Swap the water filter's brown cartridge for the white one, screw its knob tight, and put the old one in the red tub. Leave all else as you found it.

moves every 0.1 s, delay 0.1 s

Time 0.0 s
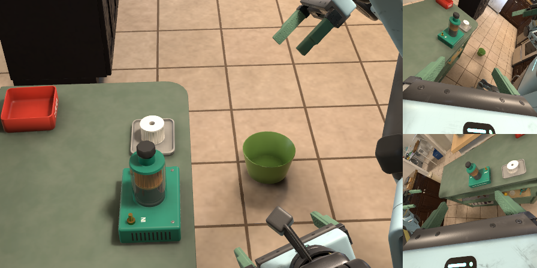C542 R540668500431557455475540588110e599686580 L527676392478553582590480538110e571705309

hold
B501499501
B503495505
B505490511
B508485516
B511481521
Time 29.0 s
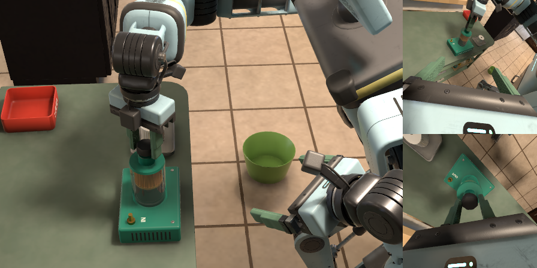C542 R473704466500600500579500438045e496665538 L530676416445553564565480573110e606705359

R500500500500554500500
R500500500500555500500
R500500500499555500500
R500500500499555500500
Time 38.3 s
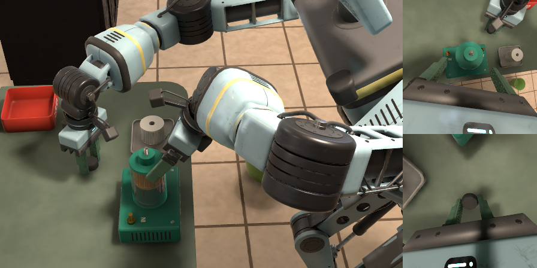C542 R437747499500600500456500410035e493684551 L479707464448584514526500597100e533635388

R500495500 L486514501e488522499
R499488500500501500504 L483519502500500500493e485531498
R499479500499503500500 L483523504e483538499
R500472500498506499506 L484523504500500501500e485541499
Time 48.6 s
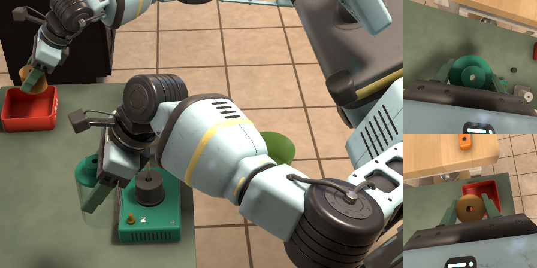C542 R398718537442581493488500599053e495678582 L455685423446584496492500600068e540649373

R487518512
R495514504
R499507500
hold
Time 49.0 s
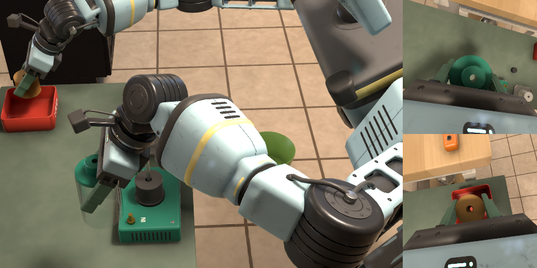C542 R393725542441580494490500599053e495682579 L455685423446584496492500600068e540649373

hold
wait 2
R498506499
R495514499
R495525499
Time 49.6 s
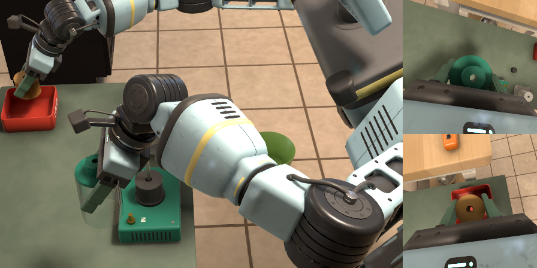C542 R393726542441580494490500599053e495682579 L455685423446584496492500600068e540649373

R496531499
R498528499
R500521500
R501515500
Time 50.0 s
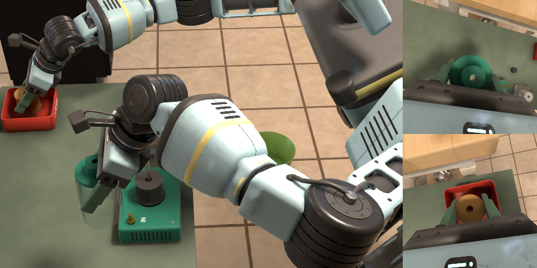C542 R391738542441580494490500599053e495688574 L454685423446584496492500600068e540649373

R500510500
R500505500
hold
hold
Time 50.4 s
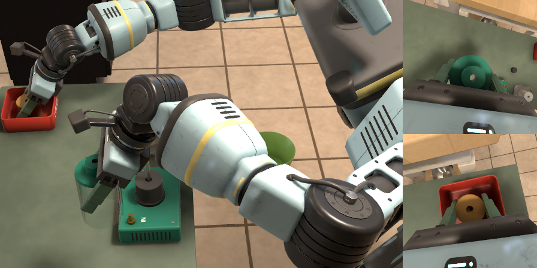C542 R391742542441580494490500599053e495690573 L455685423446584496492500600068e540649373

hold
R500501500500500500514
hold
hold
hold
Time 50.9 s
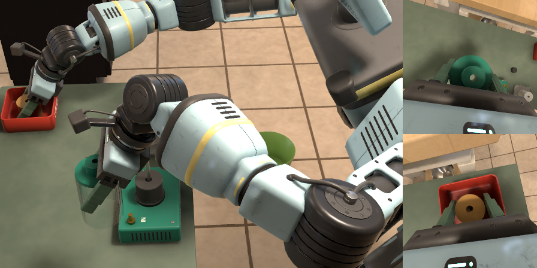C542 R391743542441580494490500599067e495690573 L455685423446584496492500600068e540649373

R502497501
R506492501
R512483502
R520473502
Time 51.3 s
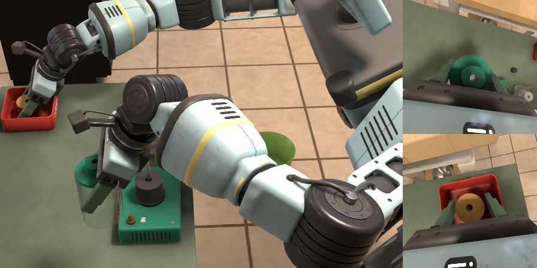C542 R392741542441580494490500599067e495690576 L454685423446584496492500600068e540649373

R529467502500500499500e508482537
R538466500
R545474496500498499503
R551484492500496499500
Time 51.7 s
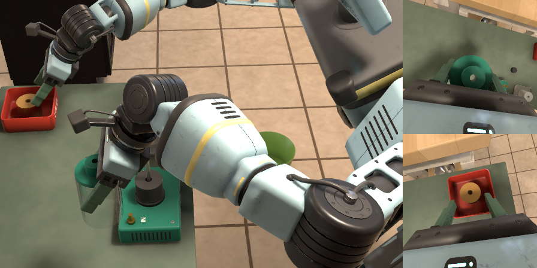C542 R404728542441580494490500599067e499683591 L455685423446584496492500600068e540649373

R553492490500495498503
R553496489500494498500
R554498488500494498500e512497520
R554498488500495498500e511496517
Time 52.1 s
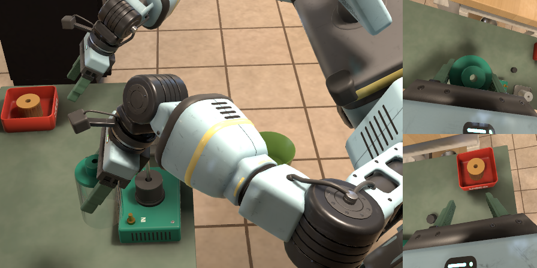C542 R426723538442581490483500599071e505682604 L455685423446584496492500600068e540649373

R554497488501495498504e509496514
R554498488501495498500
R554498488500494498500
R554498488500494498500
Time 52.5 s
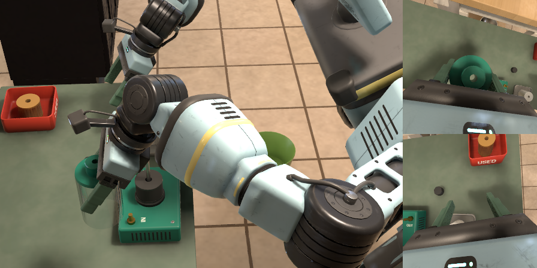C542 R450722532444582487476499597075e510681611 L455685423446584496492500600068e540649373

R552499488500495498504
R547500488500496498500e499498498
R536503490501496499500
R524508491501497499500
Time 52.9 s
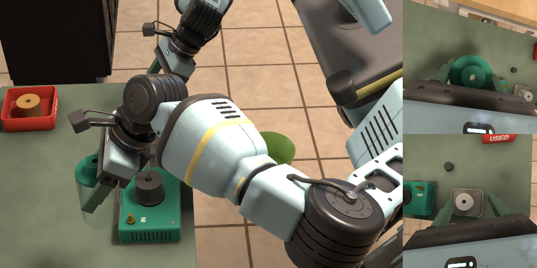C542 R472721527447583482469500595079e511681613 L455685423446584496492500600068e540649373

R512512492500498499500
R501513494500498499500
R497511497
hold
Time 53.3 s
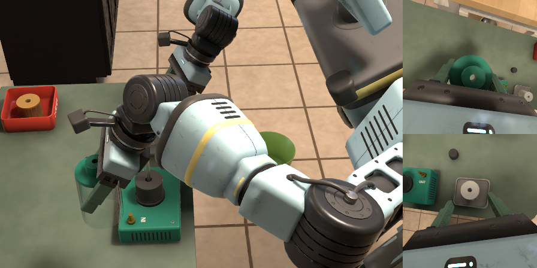C542 R478726523448583481465500594079e510683611 L455685423446584496492500600068e540649373

hold
hold
hold
hold
R497504498
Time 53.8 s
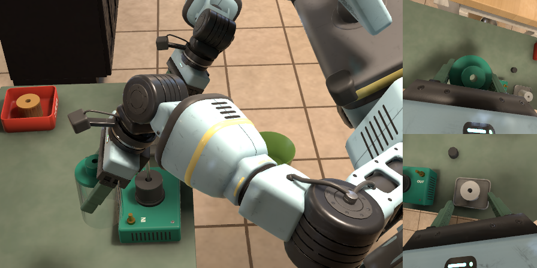C542 R477727523448584481465500594079e510684611 L455685423446584496492500600068e540649373

R493510497500500500494
R488517496
R484522495499500500494
R482525494e498510494
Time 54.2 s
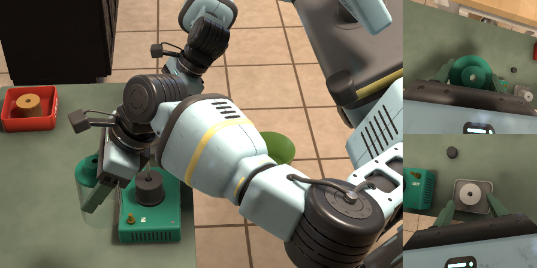C542 R474732522449584481465500594069e509686609 L455685423446584496492500600068e540649373

R483525494e497509492
R487518495
R492512497
R496506498
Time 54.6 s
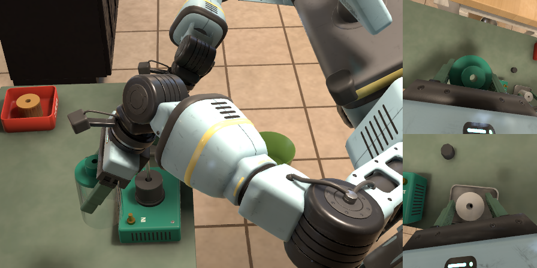C542 R467742520449584481465500594069e508691606 L454685423446584496492500600068e540648373

R499502499500500500497
R500500500500500500497
R500499500500500500484
hold
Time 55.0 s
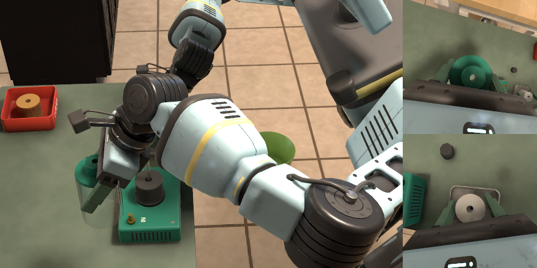C542 R466743519449584480465500594059e508691606 L455685423446584496492500600068e540648373

hold
hold
R500500500500500500495
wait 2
R500494500
R500487500
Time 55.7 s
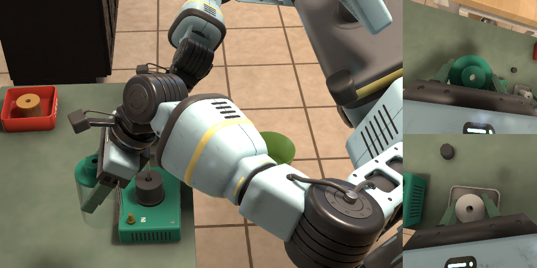C542 R466742519449584481465500594053e508691606 L455685423446584496492500600068e540648373

R500476497
R500466491500499500500
R502461481500496500500e488479486
R502461472501492500500e485477480
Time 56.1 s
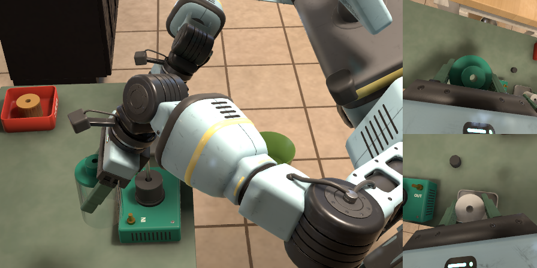C542 R466730517449584480464500593053e506687605 L455685423446584496492500600068e540648373

R502463465501490500500e484480474
R503465461500490500500e485483472
R503467460499490500500e486483469
R503467461500489500500
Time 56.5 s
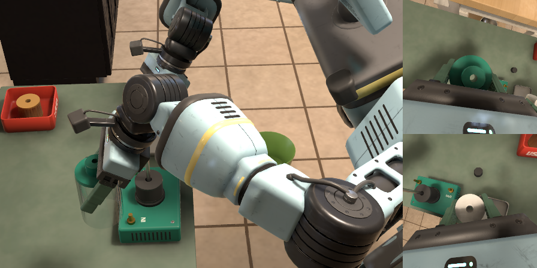C542 R467714501452584473450500587053e500678594 L454685423446584496492500600068e540648373

R503467461500489501500
R503467460500490501500
R504471458500491500500
R504475456499491500500
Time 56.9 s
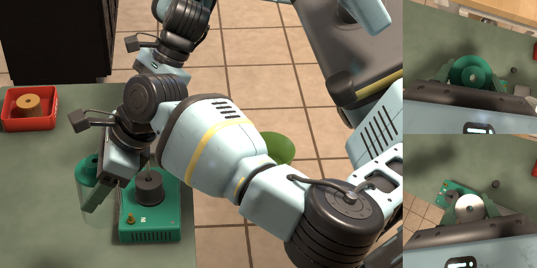C542 R468700483457584466438499578053e495671580 L455685423446584496492500600068e540649373

R503483457
R502491461
R502498472e500494474
R501501484
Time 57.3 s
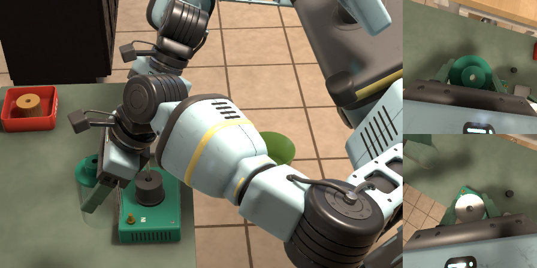C542 R469694466459584463433500574053e493666563 L455685423446584496492500600068e540649373

R500501493
R500501498500499500500
hold
hold
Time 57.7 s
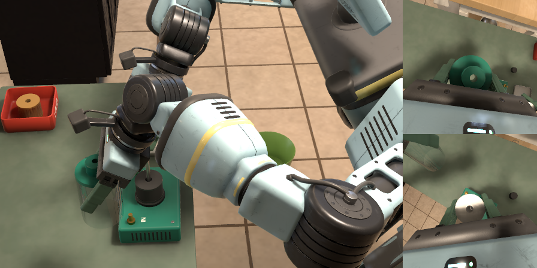C542 R469695463459583463432500573053e493665558 L455685423446584496492500600068e540649373

hold
R500505501
R500511501
R500514500
R501516500
